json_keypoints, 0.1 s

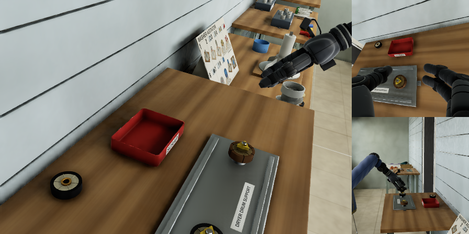R 721 -103 210, 59 42 -69, 26 -91 -32, 72, tips 0 -55 177, 15 39 169, -15 39 169. Camera 501 644 536, 46 -70 -54, -79 -61 13
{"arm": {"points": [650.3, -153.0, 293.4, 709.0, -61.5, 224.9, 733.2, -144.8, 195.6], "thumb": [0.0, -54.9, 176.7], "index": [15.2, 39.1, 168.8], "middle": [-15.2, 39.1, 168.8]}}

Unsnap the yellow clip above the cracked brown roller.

{"arm": {"points": [651.5, -128.8, 291.7, 713.6, -55.2, 211.3, 722.0, -124.1, 188.1], "thumb": [0.0, -44.0, 171.7], "index": [15.2, 29.0, 160.3], "middle": [-15.2, 29.0, 160.3]}}
